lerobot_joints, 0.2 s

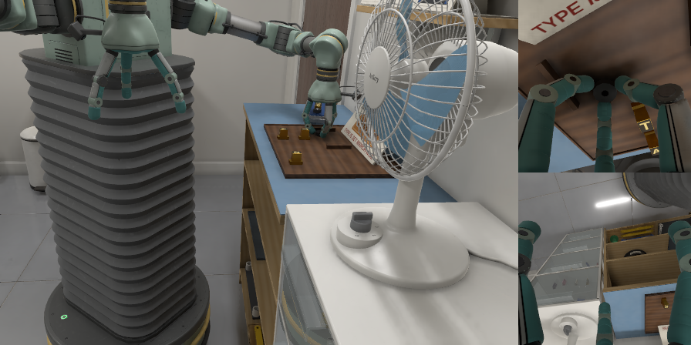R joints 99 54 -80 126 -120 126 120, 384 -240 199, 0 0 -100, 0 100 0, 142, tips 0 -82 147, 71 41 147, -71 41 147. L joints 64 56 -65 100 -143 117 -43, 484 349 25, 0 0 -100, 71 -70 0, 28, tips 0 22 147, 19 -12 147, -19 -11 147. Torso joints 360. Base. Camera 950 -710 391, -49 77 -41, 83 55 5
{"right_j1.pos": 99.0, "right_j2.pos": 53.7, "right_j3.pos": -79.8, "right_j4.pos": 125.8, "right_j5.pos": -119.7, "right_j6.pos": 125.7, "right_j7.pos": 119.7, "right_grip.pos": 100, "right_thumb_x.pos": 0.0, "right_thumb_y.pos": -81.8, "right_thumb_z.pos": 146.7, "right_index_x.pos": 70.7, "right_index_y.pos": 40.8, "right_index_z.pos": 146.7, "right_middle_x.pos": -70.7, "right_middle_y.pos": 40.8, "right_middle_z.pos": 146.7, "left_j1.pos": 64.0, "left_j2.pos": 56.1, "left_j3.pos": -65.2, "left_j4.pos": 100.1, "left_j5.pos": -142.9, "left_j6.pos": 116.6, "left_j7.pos": -43.4, "left_grip.pos": 20, "left_thumb_x.pos": 0.0, "left_thumb_y.pos": 22.0, "left_thumb_z.pos": 146.5, "left_index_x.pos": 19.2, "left_index_y.pos": -11.5, "left_index_z.pos": 146.8, "left_middle_x.pos": -19.1, "left_middle_y.pos": -11.4, "left_middle_z.pos": 146.8, "t1.pos": 360.1, "forward.pos": 0.0, "left.pos": 0.0, "turn_left.pos": 0.0}

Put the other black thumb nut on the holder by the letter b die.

{"right_j1.pos": 99.0, "right_j2.pos": 53.7, "right_j3.pos": -79.8, "right_j4.pos": 125.8, "right_j5.pos": -119.7, "right_j6.pos": 125.7, "right_j7.pos": 119.7, "right_grip.pos": 100, "right_thumb_x.pos": 0.0, "right_thumb_y.pos": -81.8, "right_thumb_z.pos": 146.7, "right_index_x.pos": 70.7, "right_index_y.pos": 40.8, "right_index_z.pos": 146.8, "right_middle_x.pos": -70.7, "right_middle_y.pos": 40.8, "right_middle_z.pos": 146.8, "left_j1.pos": 64.0, "left_j2.pos": 56.1, "left_j3.pos": -65.2, "left_j4.pos": 100.1, "left_j5.pos": -142.9, "left_j6.pos": 116.6, "left_j7.pos": -43.4, "left_grip.pos": 7, "left_thumb_x.pos": 0.0, "left_thumb_y.pos": 17.1, "left_thumb_z.pos": 146.6, "left_index_x.pos": 14.8, "left_index_y.pos": -8.5, "left_index_z.pos": 146.8, "left_middle_x.pos": -14.2, "left_middle_y.pos": -8.4, "left_middle_z.pos": 146.8, "t1.pos": 360.1, "forward.pos": 0.0, "left.pos": -0.1, "turn_left.pos": 0.0}
